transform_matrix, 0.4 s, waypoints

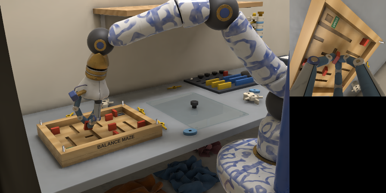R 378 494 70, 22 14 -96, 97 -1 22, 5, tips 0 -14 146, 5 6 144, -7 6 143. Base. Camera -455 802 433, 81 -50 -32, -53 -85 -3
matrix: -0.025 0.975 0.221 0.378 0.990 -0.007 0.144 0.494 0.142 0.223 -0.965 0.070; gripper: 0.005; thumb: 0.000 -0.014 0.146; index: 0.005 0.006 0.144; middle: -0.007 0.006 0.143
base: 0.000 0.000 0.000

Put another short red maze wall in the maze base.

matrix: -0.025 0.975 0.222 0.379 0.989 -0.008 0.145 0.495 0.143 0.223 -0.964 0.049; gripper: 0.000; thumb: 0.000 0.002 0.138; index: -0.006 -0.007 0.135; middle: 0.006 -0.004 0.133
